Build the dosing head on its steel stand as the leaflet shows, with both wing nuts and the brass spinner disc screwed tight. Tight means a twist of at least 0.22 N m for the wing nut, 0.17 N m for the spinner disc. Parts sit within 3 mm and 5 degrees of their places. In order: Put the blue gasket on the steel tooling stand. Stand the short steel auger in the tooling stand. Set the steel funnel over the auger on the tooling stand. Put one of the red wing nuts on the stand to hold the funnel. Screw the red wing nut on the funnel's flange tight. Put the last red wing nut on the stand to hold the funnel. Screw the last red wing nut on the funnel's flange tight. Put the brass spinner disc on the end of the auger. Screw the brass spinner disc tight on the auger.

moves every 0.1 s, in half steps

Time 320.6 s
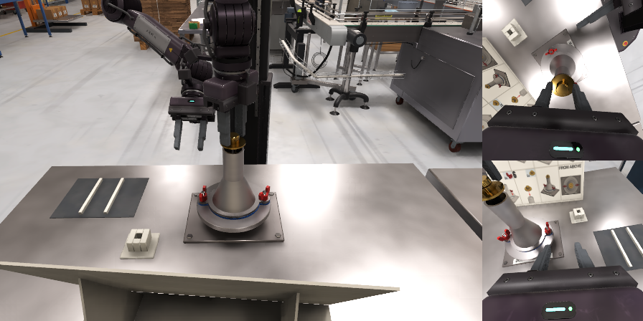C533 R467597416494564424400500507047e410529512 L495577392500600500559500581039e547464425

L500498503500492500500
L500500503500454500500
L503500503500414500500
L504498501500398500500
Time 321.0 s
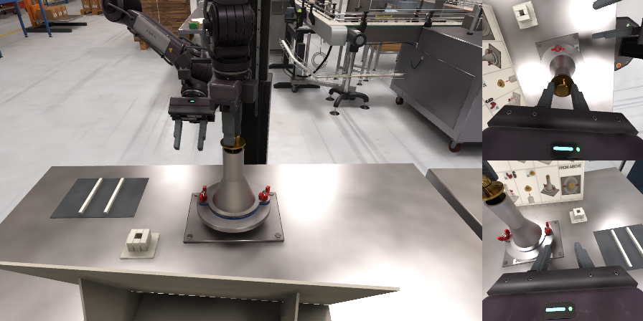C533 R467597416495564424400500507047e410529512 L495577392500600500518500598033e549467425

L503498503499394499500
L502500504499394499500
L503500503500394500500
L501498501500394500500
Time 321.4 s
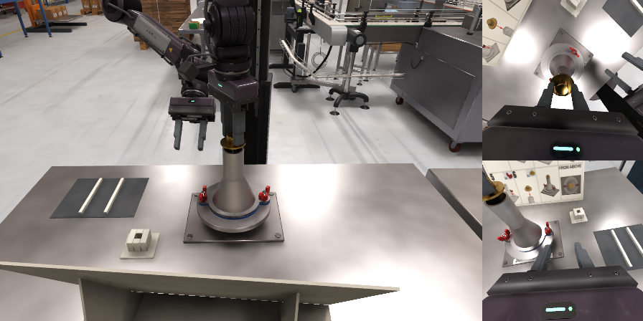C533 R467597416494564424400500507047e410529512 L495577392500600500440500580033e552474425

L501498501500394500500
L503500503500394500500
L503500503499394499500
L500498503499394499500
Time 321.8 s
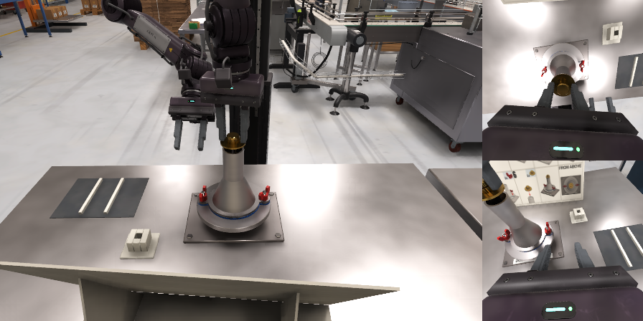C533 R467597416494564424400500507047e410529512 L495577392500600500401500511033e554480426

L500498503500394500500
L502498504500394500500
L503498503500394500500
L501500501500394500500e494508503
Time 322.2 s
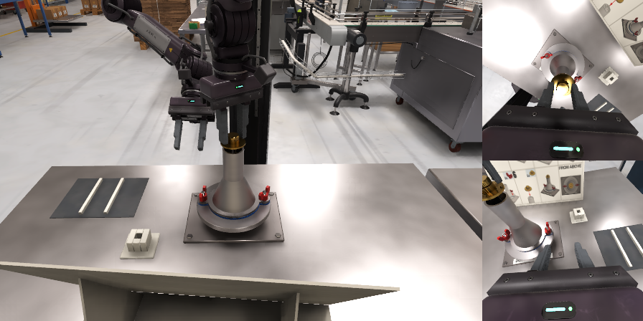C533 R467597416494564424400500507047e410529512 L495577392500600501424501435033e555485428

L503500503499394499500e496500502
L500498503499394499500e494498500
L500498503500392500500e494498500
L501496501500394500500e496500502
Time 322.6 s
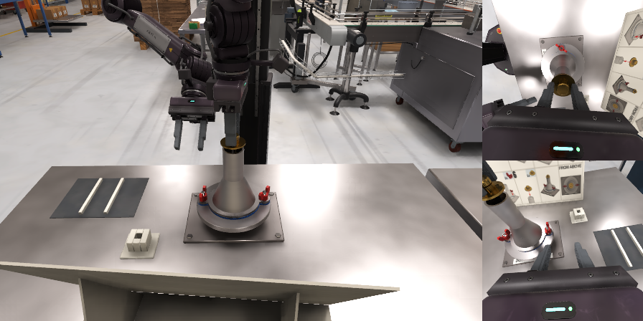C533 R467597416494564424400500507047e410529512 L495577392500600500497500400033e555485428

L503498503500394500500e497496500
L502500504500394500500
L500498503500394500500e496502502
L503498503500392500500e494500500
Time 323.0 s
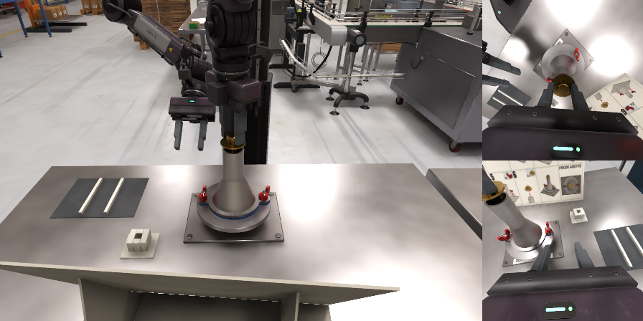C533 R467597416494564424400500507047e410529512 L495577392500600500571500429033e555486428

L501498501499392499500e494498500
L503500503500394500500e493500499
L500498503500394500500e496502502
L501498501500394500500
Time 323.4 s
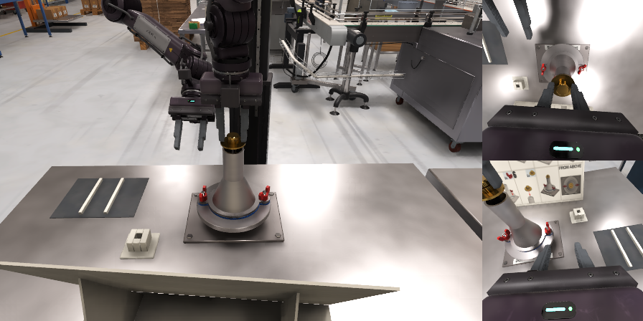C533 R467597416494564424400500507047e410529512 L495577392500600500600500504033e555486428

L502498504500402500500
L502498504500438500500
L503498503
hold
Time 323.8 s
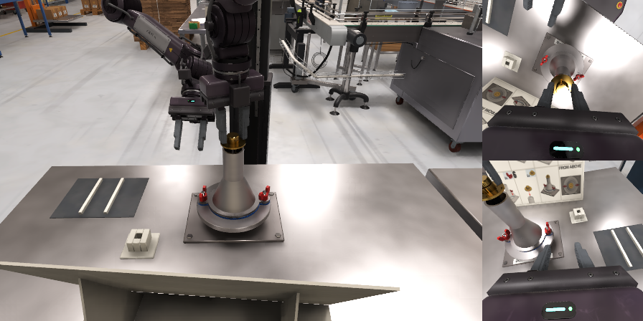C533 R467597416494564424400500507047e410529512 L495577392500600501592499540033e555489429

hold
L501498501499500501467
hold
L500500503500500500500
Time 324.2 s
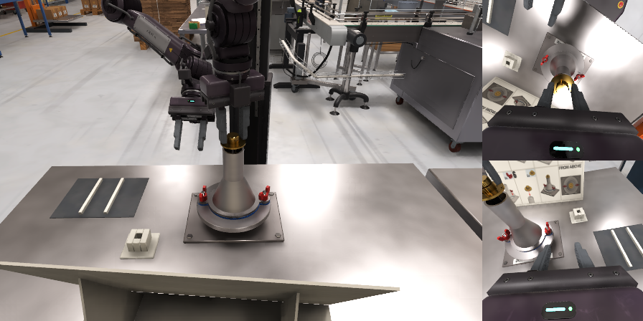C533 R467597416494564424400500507047e410529512 L495577392500600500591500540033e556489429

hold
L502498504
L503498503
L503498503500508500500
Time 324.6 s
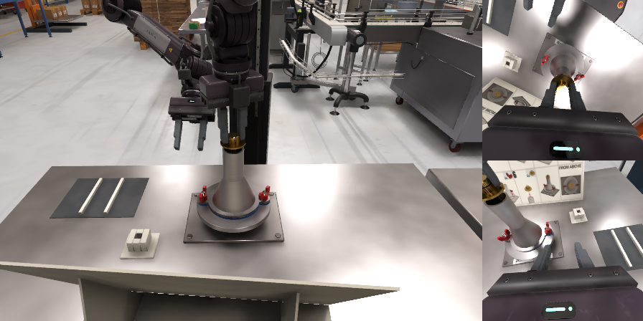C533 R467597416494564424400500507047e410529512 L495577392500600500592500539025e555489429

L503498503500546500500
L501498501500586500500e490476493
L501498501500602500500
L501498501500606500500
